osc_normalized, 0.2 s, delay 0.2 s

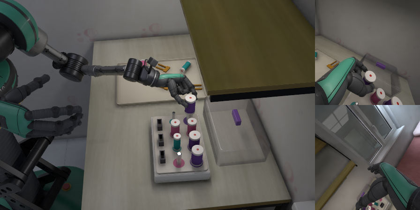R 466 -158 506, 51 84 -16, 84 -53 -10, 96, tips 15 -12 123, 21 106 124, 4 106 125, -13 107 122, -28 104 102. L 663 242 156, 71 -40 -58, -50 -87 0, 21, tips 15 -21 124, 15 -69 125, 6 -46 63, -10 -42 56, -22 -42 51. Base. Camera 790 -550 946, -21 67 -71, 96 27 -3

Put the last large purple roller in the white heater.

[0.000, 0.000, 0.000, 0.000, 0.000, 0.000, -1.00, 0.000, 0.000, 0.000, 0.000, 0.000, 0.000, 0.000, 0.000, 0.000, 0.000, 0.000, 0.000, 0.000, 0.000, 0.000, -0.005, 0.000, -0.110, 0.000, 0.000, 0.000, 0.88, 0.000, 0.000, 0.000, 0.000, 0.000, 0.000, 0.000, 0.000, 0.000, 0.000, 0.000, 0.000, 0.000, 0.000, 0.000, 0.000, 0.000, 0.000]
